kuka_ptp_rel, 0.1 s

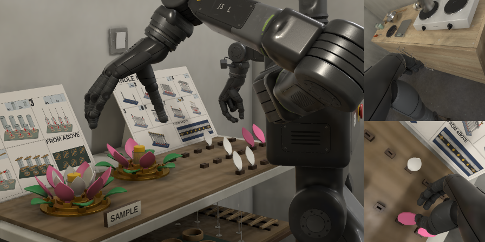R joints 92 90 -90 76 90 -80 3, 335 -629 120, -43 13 -89, 86 -25 -45, 14, tips 15 32 124, 24 61 125, 6 62 126, -10 40 66, -21 39 60. L joints 66 119 -29 137 96 -86 57, 242 422 317, 0 0 -100, -87 -50 0, 96, tips 15 12 123, 21 -106 124, 4 -106 125, -13 -107 122, -28 -104 102. Torso joints 318. Base. Camera -193 1332 504, 34 -92 -19, -94 -34 -3

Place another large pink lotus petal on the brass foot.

R: PTP_REL {A1 -0.55, A2 0.39, A3 -0.38, A4 0.28, A5 0.20, A6 0.84, A7 0.35}
R: GRIP(14.0)
